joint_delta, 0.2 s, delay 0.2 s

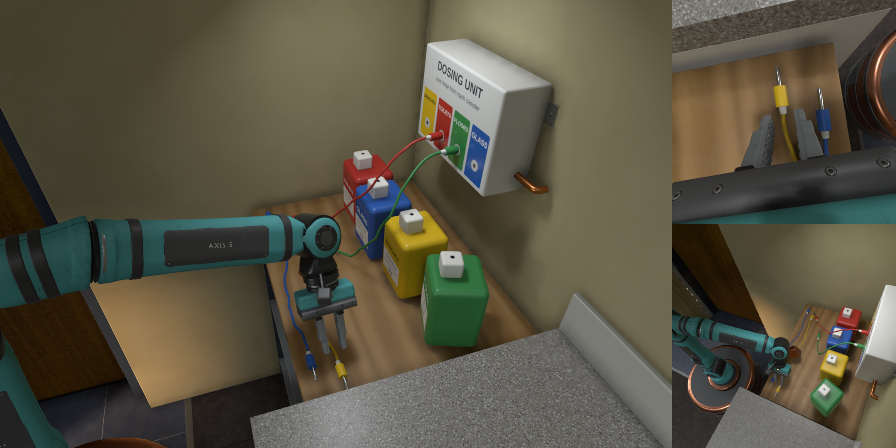R joints 1 1 109 -28 78 -71, 624 -113 891, -10 -45 -89, -98 21 1, 25. Camera 340 -596 1630, 41 67 -61, 84 -53 -2

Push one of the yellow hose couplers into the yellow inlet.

R499503504498497512500
